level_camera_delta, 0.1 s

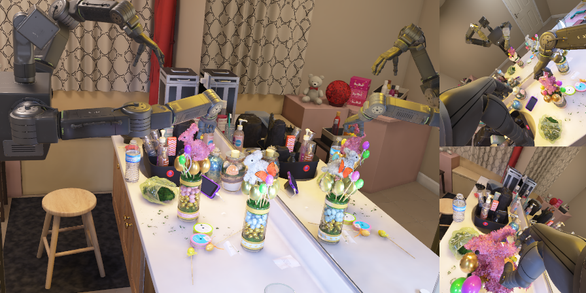R -12 624 1672, -19 98 3, 18 1 98, 18, tips 14 18 91, 14 60 92, 6 36 61, -8 34 55, -18 33 49. L -225 379 1724, 0 100 0, -95 0 -30, 81, tips 13 10 103, 18 -89 104, 3 -89 105, -11 -90 102, -24 -88 86. Camera 978, 4 36 93, 99 -10 0

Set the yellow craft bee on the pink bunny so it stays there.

R498505498500500500498t500501499i500498500m500500499r500500500l501500499 L500500500500500500500
